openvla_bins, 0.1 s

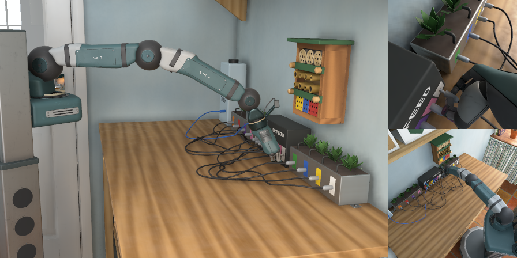R 283 100 1599, 30 59 75, 23 72 -66, 0, tips 19 36 107, 18 57 108, 6 45 62. Base. Camera 479, 2 -97 -22

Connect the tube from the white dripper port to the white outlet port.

129 128 128 128 128 128 1 128 128 128 128 128 128 128 128 128 128 128 128
